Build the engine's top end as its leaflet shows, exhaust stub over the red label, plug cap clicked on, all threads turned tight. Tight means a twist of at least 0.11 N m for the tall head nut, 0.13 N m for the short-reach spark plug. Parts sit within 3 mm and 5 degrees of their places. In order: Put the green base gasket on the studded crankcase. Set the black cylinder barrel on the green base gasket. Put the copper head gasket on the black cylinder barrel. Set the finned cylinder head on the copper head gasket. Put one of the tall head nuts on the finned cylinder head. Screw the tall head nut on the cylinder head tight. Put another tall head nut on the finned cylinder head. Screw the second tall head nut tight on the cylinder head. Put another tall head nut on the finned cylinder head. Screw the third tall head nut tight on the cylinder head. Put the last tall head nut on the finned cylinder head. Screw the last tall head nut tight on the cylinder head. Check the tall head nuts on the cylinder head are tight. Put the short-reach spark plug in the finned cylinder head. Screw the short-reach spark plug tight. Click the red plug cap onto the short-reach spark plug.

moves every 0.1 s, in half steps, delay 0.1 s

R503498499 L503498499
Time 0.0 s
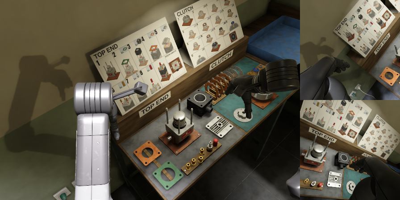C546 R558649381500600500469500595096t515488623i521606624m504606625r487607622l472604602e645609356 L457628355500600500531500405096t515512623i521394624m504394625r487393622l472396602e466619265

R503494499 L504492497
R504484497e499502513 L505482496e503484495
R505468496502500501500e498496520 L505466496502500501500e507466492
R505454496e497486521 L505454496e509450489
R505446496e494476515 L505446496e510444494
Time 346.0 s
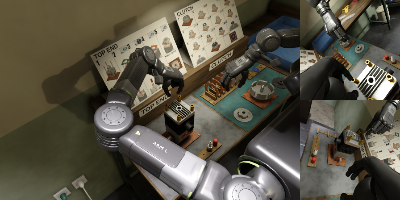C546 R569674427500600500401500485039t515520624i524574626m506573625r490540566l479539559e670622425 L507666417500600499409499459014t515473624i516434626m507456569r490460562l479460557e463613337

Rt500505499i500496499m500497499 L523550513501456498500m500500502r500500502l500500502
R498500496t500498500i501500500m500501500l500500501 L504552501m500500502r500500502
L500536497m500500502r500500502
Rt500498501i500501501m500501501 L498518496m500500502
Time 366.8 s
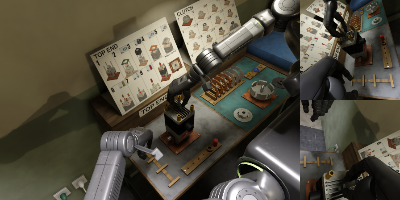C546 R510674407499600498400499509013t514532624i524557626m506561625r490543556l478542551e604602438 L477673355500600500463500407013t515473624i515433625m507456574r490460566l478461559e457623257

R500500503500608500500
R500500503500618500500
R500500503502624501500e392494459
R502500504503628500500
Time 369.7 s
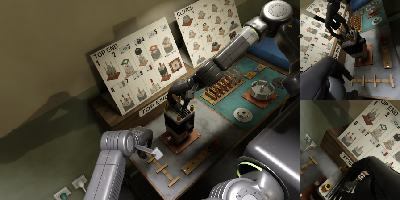C546 R509674407497600497412499548028t515525624i524568625m506568625r490539564l478540557e596606437 L477673355500600500463500407013t515473624i515433625m507456574r490460566l478461559e457623257

R502498501500412503500
R502498501500420503500l501500501
R500498503500424503500
R502498501500426503500l501499501
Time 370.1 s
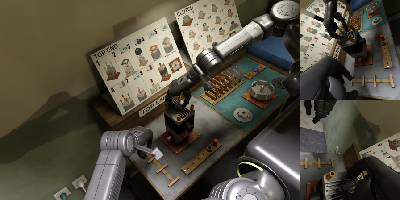C546 R509674407498600496400497494027t515526624i524568625m506568625r490540566l478540559e605608440 L477673355500600500463500407013t515473624i515433625m507456574r490460566l478461559e457623256

R502498501500422503500e499590514
R504498501502414501500t500501500
R504500501502406501500
R504500501503394502500
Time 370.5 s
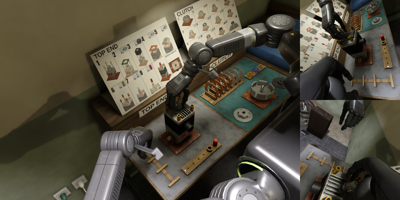C546 R510674407499600496417497445028t515525624i524568625m506568625r490540566l479539560e605621442 L477673355500600500463500407013t515473624i515433625m507456574r490460566l478461559e457623256

R504500498502382504500
R504498498502372504500
R503498500502368504500e379508453
R503498500503368502500
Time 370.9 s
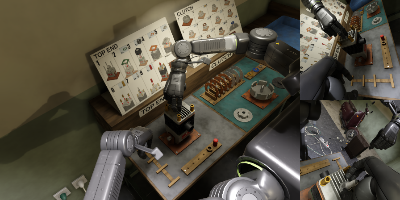C546 R510674407500600496478496403027t515526624i524568625m506568625r490540566l479539560e591631439 L477673355500600500463500407013t515473624i515433625m507456574r490460566l478461559e457623257

R503498500504370501500e384480434
R504498501506370502500e393460429
R503496502506372502500e412440431
R503496502506372502500e426428432
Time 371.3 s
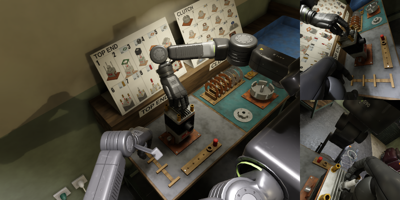C546 R510675407500600497558498419027t515526624i524568625m506568625r490540566l479539560e570628427 L477673355500600500463500407013t515473624i515433625m507456574r490460566l478461559e457623257

R503496502506374502500e444428438
R505496504504408501500
R505496504503454500500e486472479
hold
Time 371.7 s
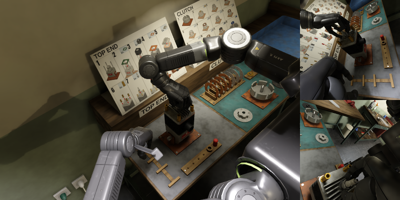C546 R510674407500600500597500476027t515526624i524568625m506568625r490540566l479539560e559616417 L477673355500600500463500407013t515473624i515433625m507456574r490460566l478461559e457623257

hold
R503500500500500500500
hold
R502498497500504500500
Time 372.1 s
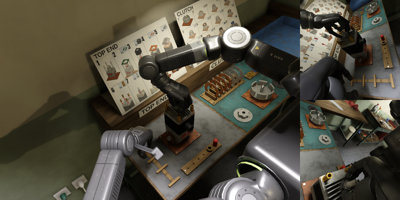C546 R510674408500600500598500478027t515526624i524568625m506568625r490540566l479539560e559614416 L477673355500600500463500407013t515473624i515433625m507456574r490460566l478461559e457622257

R503496500500514500500
R503498500500532500500e505520509
R503498502502556501500
R503500502502574501500
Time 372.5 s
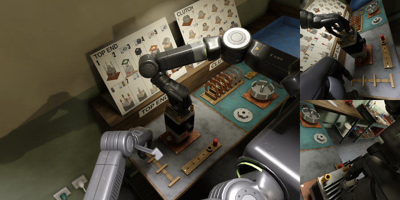C546 R510674407500600500594500465027t515526624i524568625m506568625r490540566l479539560e559616417 L477673355500600500463500407013t515473624i515433625m507456574r490460566l478461559e457623257

R503498502499582502500
R503500500499576502500e535504533
R503498500499560502500
R503496500500538500500
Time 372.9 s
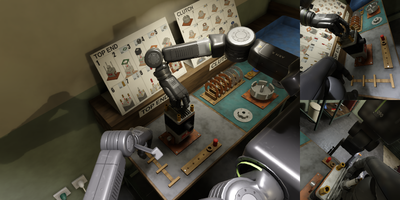C546 R510674408500600500565500424027t515526624i524568625m506568625r490540566l479539560e565619423 L477673355500600500463500407013t515473624i515433625m507456574r490460566l478461559e457623257

R504498498500518500500
hold
R503498500
hold
Rt500502500i500499500m500498500
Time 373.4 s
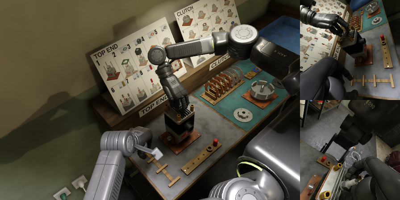C546 R510674408500600500556500417027t515526624i524568625m506568625r490540566l479539560e568619426 L477673355500600500463500407013t515473624i515433625m507456574r490460566l478461559e457622257

Rt500505500i500496500m500495500
R503498500500502500500m500495500
Rt500505500i500496500m500495500
R503498500500504500500t500504500i500496500m500495500
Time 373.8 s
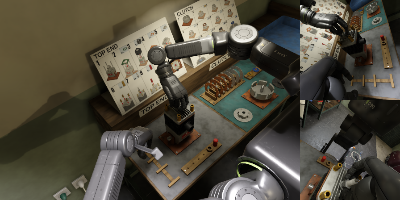C546 R509674408500600500555500417019t515530624i524564625m506563625r490540566l479539560e568619426 L477673355500600500463500407013t515473624i515433625m507456574r490460566l478461559e457622257

R504498498500506500500t500499500i500496500m500499500
R503498500500510500500t501508498i499497499m500496498l500500499
R503498500499520502500t502519494i498493498m499492496r500500497l500500498
R503498500499536502500t502524491i498491497m499490495l501500497
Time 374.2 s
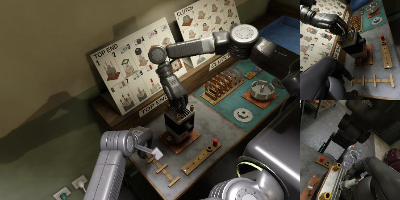C546 R510674408501600500551500414016t515531625i524562625m506561625r490540566l479539559e569619426 L477673355500600500463500407013t515473624i515433625m507456574r490460566l478461559e457622257

R504498501502566501500t502520493i499492497m500491496r500500497e554494535
R504498501502596501500t502520493i499490497m500490496r500500497l501501497e578484546
R506498499500616500500r500500497
R506498499499624502500t502523491i498488496m499489495r500500497l500500498e607472545
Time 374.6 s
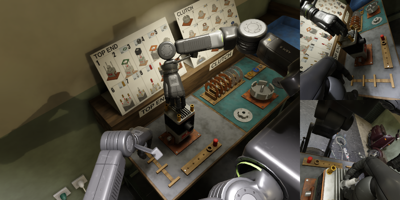C546 R509674408500600501507501400014t515533624i524562625m506560625r490540562l479539556e578618432 L477673355500600500463500407013t515473624i515433625m507456574r490460566l478461559e457623257

R504498501499626502500t503526490i497488496m499488495r500500497l500500498
R503498500500624503500t504527489i497487495l500500498e589436516
R503498500500618503500r500501497l500501498
R501498498500608503500l500501498e535388474
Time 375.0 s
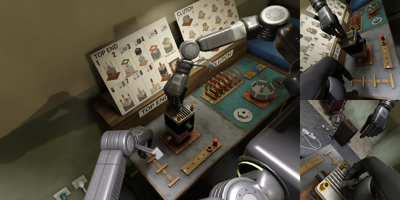C546 R510674408501600501433501426013t515533624i523562625m505559625r490540559l479540553e596611439 L477673355500600500463500407013t515473624i515433625m507456574r490460566l478461559e457623256

R501498498499590502500t503527489i498486495
R501496498499564502500
R501498498499542502500r500502499l500501499
R500498500500528500500
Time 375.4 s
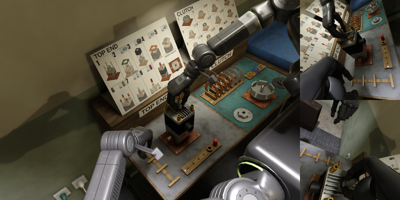C546 R510674408500600500405500470013t515533624i524562625m505559625r490541557l478541552e600591432 L477673355500600500463500407013t515473624i515433625m507456574r490460566l478461559e457623257

R498498499500524500500e468440450
R500498500500524500500
R501498498500524500500
R500498500500524500500e462446438
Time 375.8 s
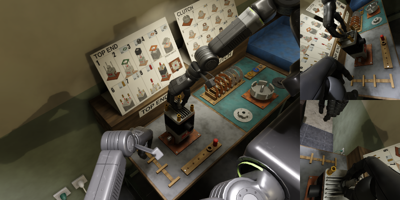C546 R510674408500600500401500486013t515533624i524562625m505559625r490543556l478542551e595579423 L477673355500600500463500407013t515473624i515433625m507456574r490460566l478461559e457623257

R500498500500524500500t502523491i498489496m501492496e468458447
R500498500500524500500t501522492i498490497e477472462
R501498498500526500500t502525490i498488496m500491496e487486477
R501498498500538500500t503527489i498487495m499489495
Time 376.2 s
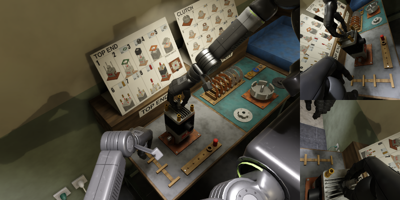C546 R510675408500600500400500501014t515533624i523562625m507560625r490543556l478542551e590571414 L477673355500600500463500407013t515473624i515433625m507456574r490460566l478461559e457623257

R500498500500554500500t503527489i498486495
R500498500500568503500m500488495
R499498502502578501500e484530520
R500498500502594501500e466548524
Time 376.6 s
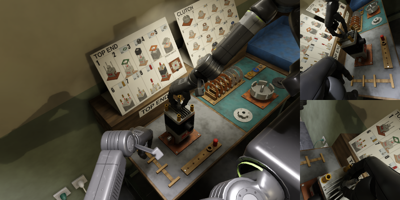C546 R510675408500600500407500536013t514533624i524562625m506560625r490543556l478542551e591575418 L477673355500600500463500407013t515473624i515433625m507456574r490460566l478461559e457623257

R500498500500610500500e449568529
R499498502499620502500e435590528
R499498502499626502500e421584507
R499498502500626500500
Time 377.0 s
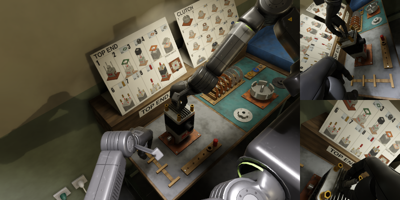C546 R510675408500600500452500588013t513532624i524561625m507559625r490543556l478542551e583586423 L477673355500600500463500407013t515473624i515433625m507456574r490460566l478461559e457623257

R500498500500626497500t505528489i498488496
R499498502498626499500
R499498502500620500500e440572483
R500498503500598500500e459584501
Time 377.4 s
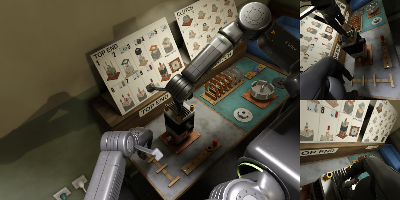C546 R510674407500600500530500595013t513532624i524561625m507560625r490543556l478542551e568596418 L477673354500600500463500407013t515473624i515433625m507456574r490460566l478461559e457623257

R502498504498572499500e473584509
R502498504498540499500
Rt507528488m499488494
hold
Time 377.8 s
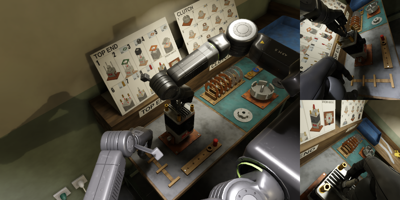C546 R510675407500600500566500575013t513532624i524561625m507560625r490543556l478542551e562609419 L477673355500600500463500407013t515473624i515433625m507456574r490460566l478461559e457622257

hold
R502498504499498502500t505525490i498488495m499490495
R502498504499494502500t502512497i499495498m500495498e505508507
R502498504498480499500t499500500i499500500m501500500e507506508
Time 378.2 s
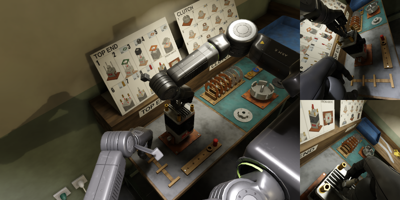C546 R510675407500600500566500575013t514532624i524561625m506559625r490543556l478542551e562610419 L477673355500600500463500407013t515473624i515433625m507456574r490460566l478461559e457622257

R502498504498460499500t500499500i500501500m500501500e512480504
R502498504498426499500t500499499i500502500m500502500e526446505
R502498504498396499500t500499500i500502500m500502500e548440520
R503498502498376499500t500498500i500504500m500504500
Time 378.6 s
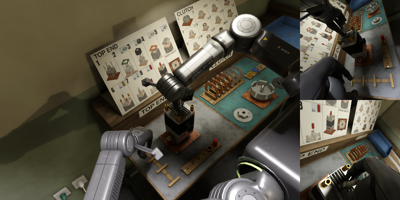C546 R510675408500600500538500592019t514529624i524563625m506562625r490543556l478542551e565606420 L477673355500600500463500407013t515473624i515433625m507456574r490460566l478461559e457623257

R504498501500370500500t500496500i500504500m500507500r500500503l500499504
R504498501499372502500r500499504l500499503
R504498501499370502500t501497500m500503500r500498507l501498506
R503498500498370499500t501500500r500499504l500499503e609514555
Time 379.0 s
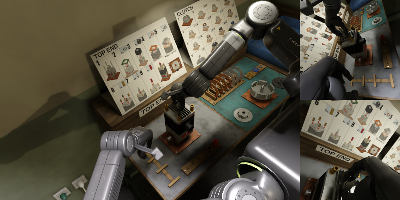C546 R510674408500600500457500591028t514525624i524567625m506569626r490542559l478540554e579601428 L477673355500600500463500407013t515473624i515433625m507456574r490460566l478461559e457623257

R503498500500372500500m500499500r499500503l500500503
R502498501499386502500t500501500r500500502l500500502e587516532
R502498501499398502500t500501500r500500502
R502498501499408502500r500500502
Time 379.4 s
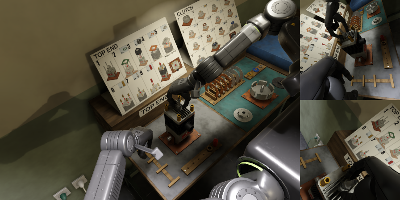C546 R510674408501600501406501533028t515525624i524567625m506568626r490541564l478540558e598604437 L477673355500600500463500407013t515473624i515433625m507456574r490460566l478461559e457623257

R502498501497416500500r500500502l501500501
R500498503497422500500r500499501
R499496502499424502500e506562515
R501500498500418500500e495594516
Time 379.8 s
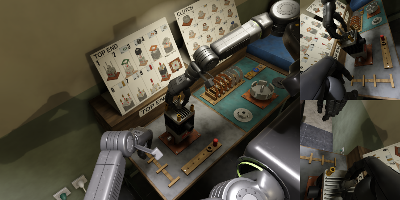C546 R510674408501600500402501479027t515526624i524567625m506568626r490540566l479539559e605607440 L477673355500600500463500407013t515473624i515433625m507456574r490460566l478461559e457623256

R504500501500412500500
R504500501500404500500
R503498500499390502500
R502498497500378500500
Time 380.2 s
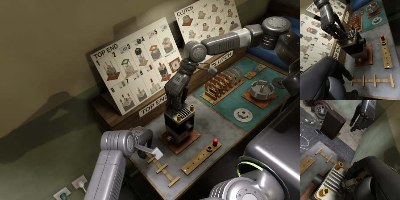C546 R510674408501600500429501429027t515526624i524567625m506568626r490540566l479539559e602623441 L477673355500600500463500407013t515473624i515433625m507456574r490460566l478461559e457623256

R501498498499372502500
R501498498502370501500e387506452
R502498497500370500500
R504498498503368500500e387482434
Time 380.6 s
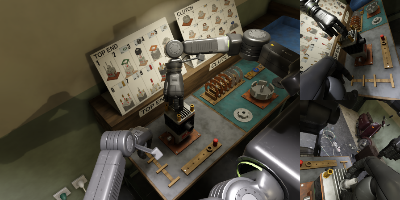C546 R509675408500600500504500400027t515526624i524567625m506568626r490540566l479539559e584630436 L477673355500600500463500407013t515473624i515433625m507456574r490460566l478461559e457623257

R504498498503370500500e402462431
R504498501503370500500e416436429
R504494501503368500500e433428433
R506498502503376500500e447432441
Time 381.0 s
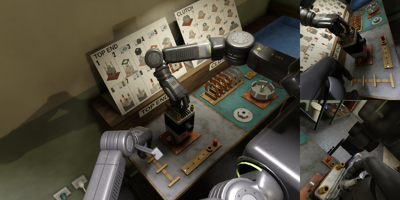C546 R510675408500600499577500437027t515526624i524567625m506568626r490540566l479539559e565623424 L477673355500600500463500407013t515473624i515433625m507456574r490460566l478461559e457623257

R504496501503416500500
hold
hold
R503498502500500500500
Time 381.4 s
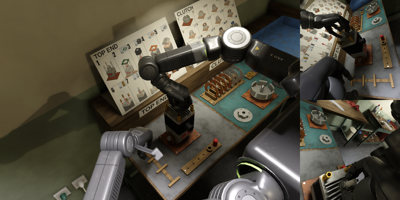C546 R510674408500600500598500479027t515526624i524567625m506568626r490540566l479539559e559615416 L477673355500600500463500407013t515473624i515433625m507456574r490460566l478461559e457623257

hold
hold
R503498500500498500500t500505500i500496500m500494500
R503500500
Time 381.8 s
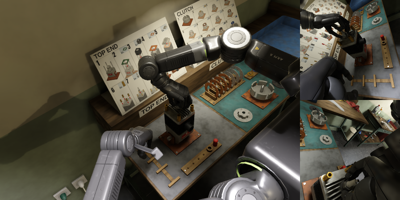C546 R510674408500600500598500479027t515526624i524567625m506568626r490540566l479539559e559615416 L477673355500600500463500407013t515473624i515433625m507456574r490460566l478461559e457623257

Rt500505500i500496500m500494500
Rt500505500i500496500m500494500
R503498500502506501500t500499499i500496500m500499499
R503498500502512501500t500499500i500495500m500500499
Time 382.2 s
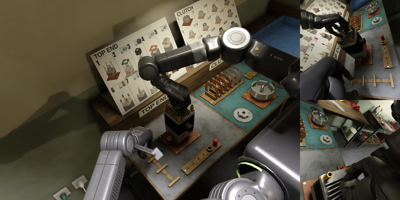C546 R510674408500600500598500480017t515530625i524562625m506562626r490540566l479539559e559615416 L477673355500600500463500407013t515473624i515433625m507456574r490460566l478461559e457623257

R503498500500524500500t500508498i500498499m500495498
R503498500500540500500t501518495i499494497m499489496r500501498l500500498
R503500500499572502500t502522493i498491496m499487495r500500497e522524527
R503498500499600502500r500500497l501500497
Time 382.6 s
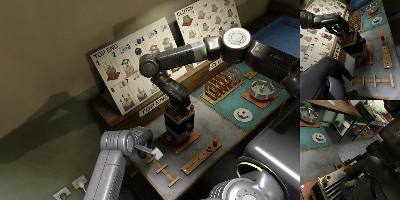C546 R510674408500600500592500462015t515532624i524561625m506562626r490541565l479539558e559616417 L477673355500600500463500407013t515473624i515433625m507456574r490460566l478461559e457623257

R503498500499620502500r500500497
R503498500500624500500t502522492i498490497m500486494r500500497l501501498
R501498498500626500500t502525490i498489496m499485493r500500497l500500498
R501498498500624500500t503527489i498488495m499484492r500500497l500500498e600496560
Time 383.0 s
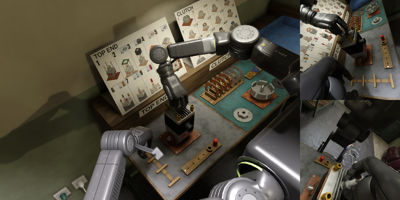C546 R510674408500600500541500409014t515532624i524560625m507562626r490540561l479540555e570620427 L477673355500600500463500407013t515473624i515433625m507456574r490460566l478461559e457623257

R501498498500624500500l500500498
R501498498502624501500t502527489i498488496r500501497l500501498e608472544
R500498500500624503500m499484493l500501498e602456532
R500498500500622503500
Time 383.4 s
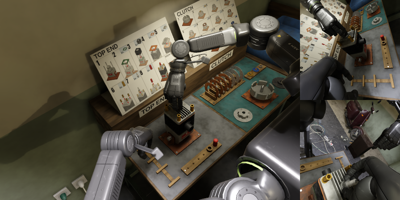C546 R510675408501600501462501407013t516532624i525560624m506561625r491541558l479540553e589618437 L477673355500600500463500407013t515473624i515433625m507456574r490460566l478461559e457623257

R500498500500610503500t501524491i497491497m500486494r499501499l500501499e563424501
R499498502499596502500t502526489i497490496m500485493l500501499e535408484
R499498502499582502500t502528489i497489496r499501499
R499498502499564502500t502525491i498491497m499486494r500501499
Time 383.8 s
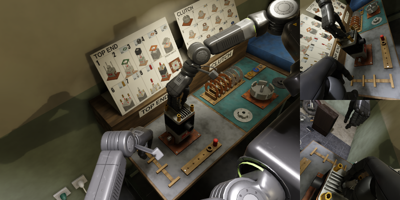C546 R510675408501600500412501452013t515532624i524560625m507561625r490542556l478542551e602605438 L477673355500600500463500407013t515473624i515433625m507456574r490460566l478461559e457623256

R499498502502544501500t502527489i498490496m499485493r500502499
R499498502500532500500t502528489i498489496
R499498502500528500500r500501500e472434455
R499498502500526500500
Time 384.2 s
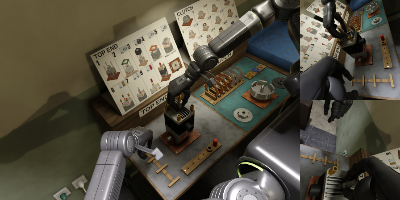C546 R510675407500600500402500480013t515532624i523559625m506561626r490543556l478542551e600589431 L477673355500600500463500407013t515473624i515433625m507456574r490460566l478461559e457623257

R499498502502526501500
R498498503502528501500
R500498503501528498500e448432414
R500498503501528498500
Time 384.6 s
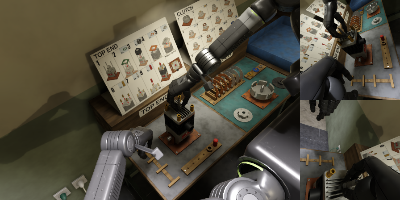C546 R510675407500600500400500497013t515532624i523559625m506561626r490543556l478542551e593576420 L477673355500600500463500407013t515473624i515433625m507456574r490460566l478461559e457623257

R500500503501540498500t502526490i499491497e499506504
R502498504500556500500t502521492i499494498m499487494
R501498506500568503500t503524491i499493497m499486493
R499498504500578503500e484532520
